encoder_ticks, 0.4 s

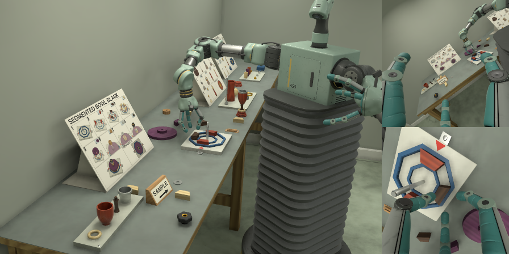R joints 96 66 -114 108 -108 85 -114, 410 -357 75, -10 13 -99, 60 -78 -17, 48, tips 0 -31 147, 29 16 147, -29 16 148. L joints 8 52 44 117 -78 98 -154, 348 334 395, 40 -91 -7, -92 -39 -5, 142, tips 0 82 147, 71 -41 147, -71 -41 147. Torso joints 365. Base. Camera 1413 1095 778, -53 -77 -37, -83 56 1
3145,2803,752,3272,825,3014,751,48,0,-31,147,29,16,147,-29,16,148,2133,2643,2543,3378,1156,3166,298,142,0,82,147,71,-41,147,-71,-41,147,365,0,0,2048

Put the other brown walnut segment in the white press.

3237,2834,782,3358,644,3025,896,45,0,-30,147,27,16,147,-27,15,147,2134,2644,2544,3379,1156,3166,299,142,0,82,147,71,-41,147,-71,-41,147,365,0,0,2048
